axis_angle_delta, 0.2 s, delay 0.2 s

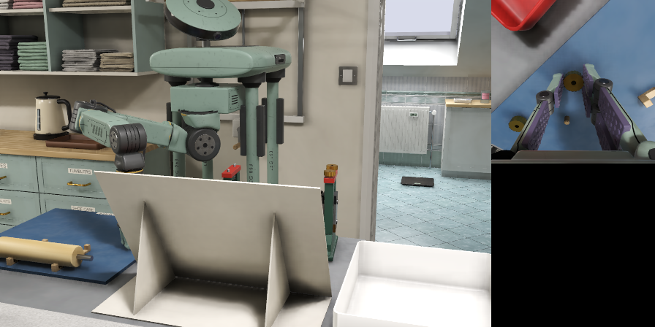R 720 45 891, 0 0 -100, 77 -64 0, 25. Base. Camera 1814 731 1358, -92 -33 -22, -34 94 -1

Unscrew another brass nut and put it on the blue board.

position: 0.0 0.0 -0.1; rotation: 0.32 0.73 0.60 0.1; gripper: 3.6
base: 0.0 0.0 0.0
